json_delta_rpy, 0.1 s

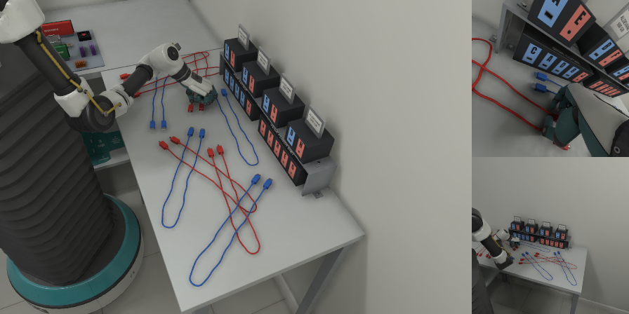R 390 -455 -1, 1 -3 -100, 35 -94 3, 7, tips 17 31 106, 18 63 108, 6 43 74, -10 41 66, -21 39 60. Base. Camera -501 -871 825, 64 20 -75, 36 -93 6

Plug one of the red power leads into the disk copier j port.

{"arm": {"position": {"x": -3.5, "y": -0.7, "z": -0.7}, "grip": 0.00, "index": {"index_x": -0.8, "index_y": -1.8, "index_z": 0.1}}}
